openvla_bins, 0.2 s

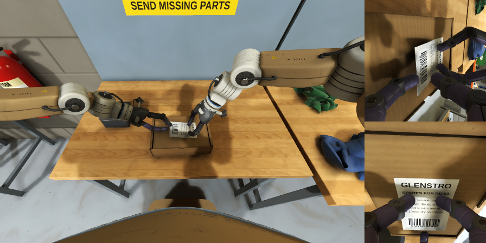R 33 26 570, -43 55 72, 5 80 -59, 25, tips 0 -21 146, 0 21 146. L -63 19 550, 82 31 48, 57 -52 -64, 14, tips 0 15 146, 0 -15 147. Base. Head 0 53. Camera 560, 0 -60 -80

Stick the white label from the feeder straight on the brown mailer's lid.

128 128 128 128 128 128 65 128 128 129 128 128 128 125 128 128 128 128 128 29 128 128 128 128 128 128 128 128 128 128 128
